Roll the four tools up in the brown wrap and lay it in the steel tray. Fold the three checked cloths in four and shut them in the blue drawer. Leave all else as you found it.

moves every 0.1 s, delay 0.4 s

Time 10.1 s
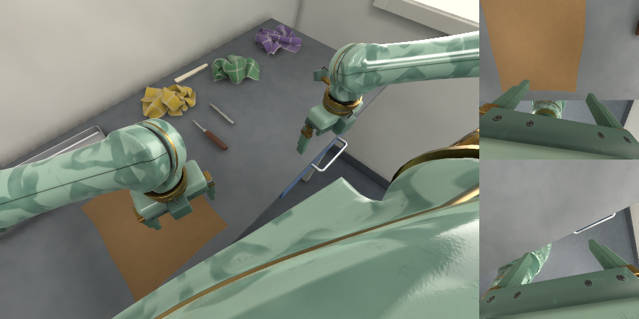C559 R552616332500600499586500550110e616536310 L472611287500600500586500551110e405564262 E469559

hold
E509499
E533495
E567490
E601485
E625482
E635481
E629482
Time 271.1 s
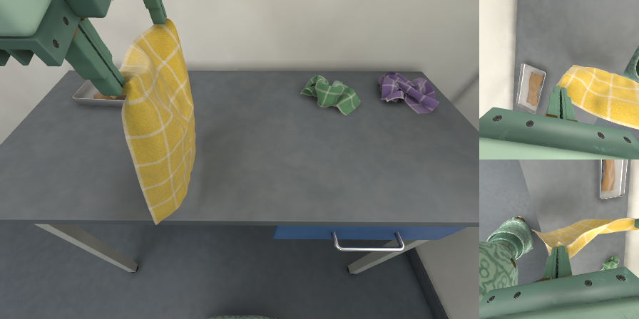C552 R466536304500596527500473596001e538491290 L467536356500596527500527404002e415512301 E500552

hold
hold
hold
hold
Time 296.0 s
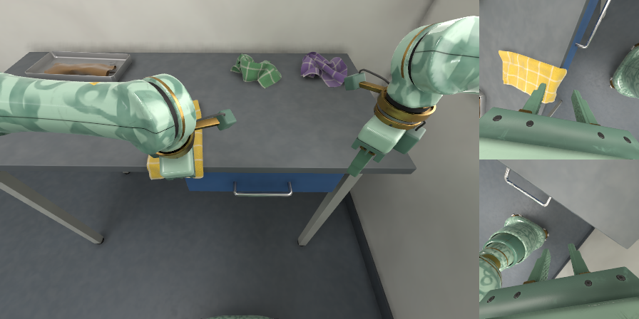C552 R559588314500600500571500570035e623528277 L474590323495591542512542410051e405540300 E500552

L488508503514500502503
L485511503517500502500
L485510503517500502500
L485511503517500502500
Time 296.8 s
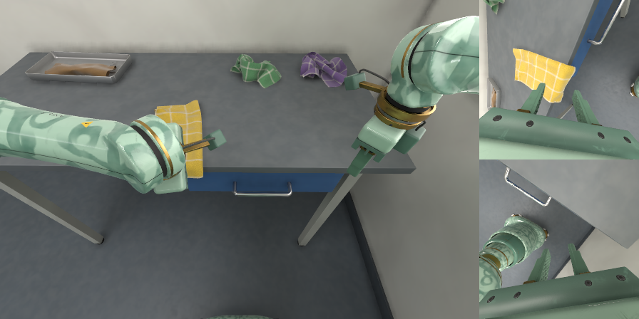C552 R559588314500600500571500570035e623528278 L468594325492579560511561421054e401545298 E500552

L493513500517500502504
L494514499518500502500
L495514499518500502500
L496515498517500502500
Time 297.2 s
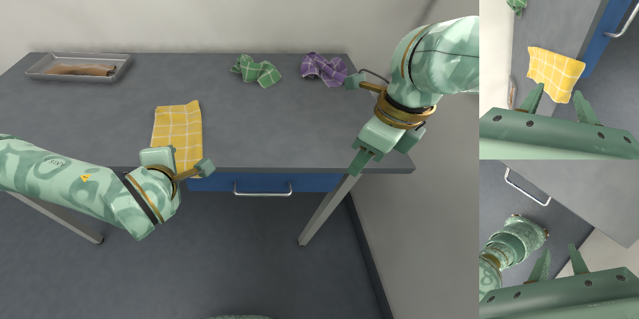C552 R559588314500600500571500570035e623528278 L463599326490562578508579439058e398554295 E500552

L497515498517500502504
L497514498517500502500
L498514499517500502500e506524489
L498515501517500502500e506525487
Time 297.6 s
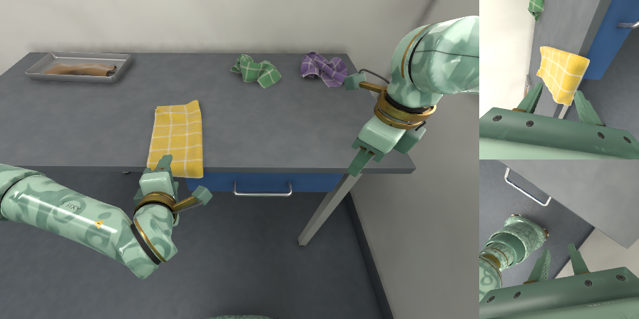C552 R559588314500600500571500570035e623528278 L460605326488540591505592460062e399564292 E500552

L499515501516500502504e506524487
L499517502511501502500e505519489
L499517503e503513492
L499511502
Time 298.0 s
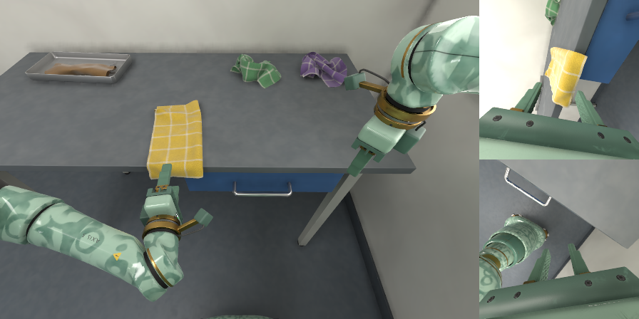C552 R559588314500600500571500570035e622528278 L459611325486516598503599484066e401574288 E500552

L500504501500500500500
hold
hold
L499500509
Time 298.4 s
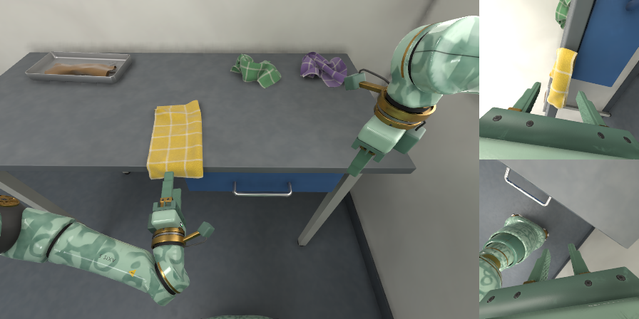C552 R559588314500600500571500570035e623528278 L458618326487500599500600500070e403583283 E500552

L498500519
L498499524
L498498522500500500496
L498496514
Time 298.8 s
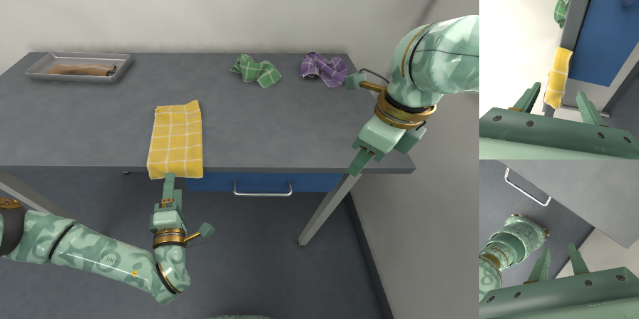C552 R559587314500600500571500570035e623528278 L458619327487500599500600500070e404583283 E500552

L499495505499500500493
L499495499
L500495498500500500494
L500495496
